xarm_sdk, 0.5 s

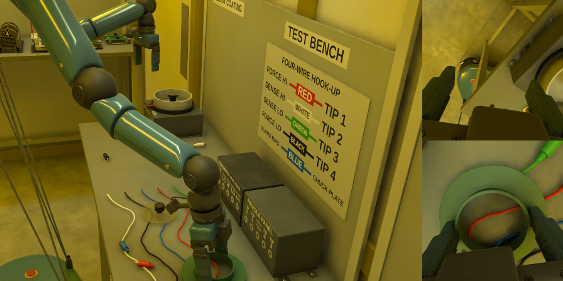R 276 -753 28, 10 -14 -98, -82 -57 0, 94. L 606 154 196, 0 0 -100, 17 -98 0, 94. Base. Camera -222 -1378 709, 54 72 -43, 81 -58 5
right.set_servo_cartesian([276.2, -753.4, 28.1, 179.9, -9.9, -55.5])
right.set_gripper_position(850)
left.set_servo_cartesian([606.0, 154.3, 196.4, 179.9, 0.2, 10.0])
left.set_gripper_position(850)
base.move(0.0, 0.0, 0.0)

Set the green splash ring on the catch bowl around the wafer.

right.set_servo_cartesian([275.7, -752.6, 28.4, 179.9, -9.9, -55.5])
right.set_gripper_position(782)
left.set_servo_cartesian([605.9, 154.6, 196.4, 179.9, 0.2, 10.0])
base.move(0.1, 0.0, 0.0)
